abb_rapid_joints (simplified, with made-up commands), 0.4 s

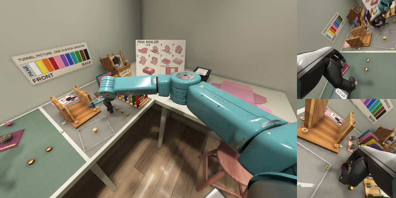R joints 97 14 -93 71 56 -65 61, 665 -46 27, -5 0 -100, 100 8 -5, 10, tips 17 28 106, 18 63 108, 6 44 71. L joints 130 76 -99 119 85 -70 32, 506 321 202, 0 0 -100, -97 23 0, 38, tips 15 -11 114, 15 -83 115, 6 -43 74. Torso joints 197. Base. Head -28 40. Camera 192 -40 460, 68 -36 -64, -47 -88 0
T_ROB_R: MoveAbsJ [96.7,14.1,-92.6,71.3,55.7,-65.1,61.4], v10, fine, tool0;
T_ROB_R: g_MoveTo 10.2;
T_ROB_R: Set_thumb [17.4,28.2,106.3];
T_ROB_R: Set_index [17.7,63.1,107.8];
T_ROB_R: Set_middle [6.1,43.6,70.6];
T_ROB_L: MoveAbsJ [129.6,76.3,-98.7,119.3,84.6,-69.8,32.3], v10, fine, tool0;
T_ROB_L: g_MoveTo 37.8;
T_ROB_L: Set_thumb [15.0,-10.5,113.9];
T_ROB_L: Set_index [14.9,-83.2,115.2];
T_ROB_L: Set_middle [6.1,-43.5,74.1];
Set_torso [197.4];
Set_base [0.0,0.0,0.0];
Set_head [-28.0,40.0];

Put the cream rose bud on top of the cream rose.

T_ROB_R: MoveAbsJ [97.7,14.0,-92.0,71.5,56.7,-66.5,60.6], v30, fine, tool0;
T_ROB_R: g_MoveTo 8.7;
T_ROB_R: Set_thumb [17.3,28.9,105.7];
T_ROB_R: Set_index [17.6,61.1,107.0];
T_ROB_R: Set_middle [6.0,43.6,71.1];
T_ROB_L: g_MoveTo 37.6;
T_ROB_L: Set_thumb [14.9,-10.5,113.9];
T_ROB_L: Set_index [14.6,-83.2,115.6];
T_ROB_L: Set_middle [6.1,-43.5,73.4];
Set_base [-0.1,0.2,0.0];
